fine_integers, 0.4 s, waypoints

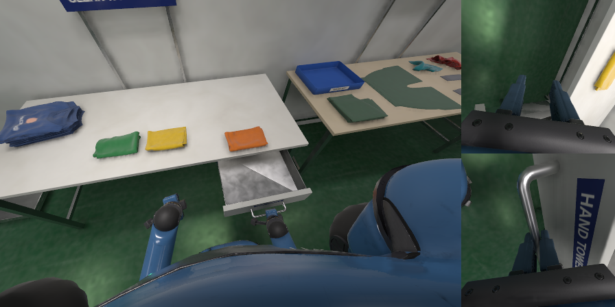R 281 -261 722, 49 -20 -85, 87 0 50, 12. L 376 167 889, 52 8 -85, 84 14 53, 40. Base. Head -12 55. Camera 100 -14 1597, 56 -12 -82, -21 -98 0
28137,-26089,72168,18987,18006,3130,1193,37556,16662,88935,17630,20663,5856,4044,0,0,0,-2109,9607

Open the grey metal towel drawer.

27681,-26385,71955,19098,18016,2935,840,37565,16601,88937,17636,20665,5865,4044,15,10,0,-2114,9605
